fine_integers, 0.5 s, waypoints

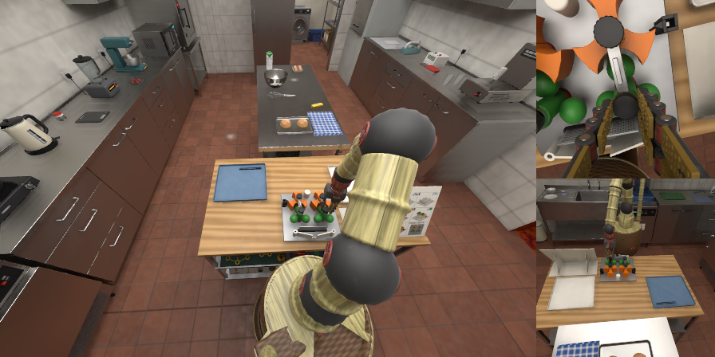R 340 -318 964, 0 0 -100, -55 -84 0, 30. Base. Camera 44 156 1792, 57 -26 -78, -42 -91 0
34025,-31849,96351,-30060,9014,30,3001,0,0,0

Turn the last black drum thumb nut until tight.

34029,-31870,96369,-30113,9034,80,4516,8,19,1
